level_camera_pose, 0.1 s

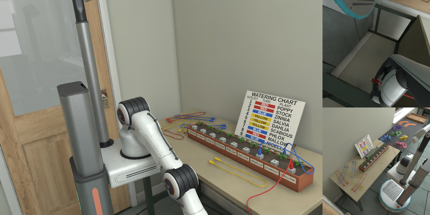R 301 1039 867, 92 30 24, -25 1 97, 1, tips 24 48 154, 26 79 157, 9 62 104, -14 57 93, -30 55 84. Base. Camera 1558, -3 33 94, 100 10 0
R575760467592530524475501597001t500500500i500500500m500500500r500500500l500500500 B500500500

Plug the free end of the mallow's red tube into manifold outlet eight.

R575760467592530524475501597000t502514494i503487492m500499496r500500497l501501496
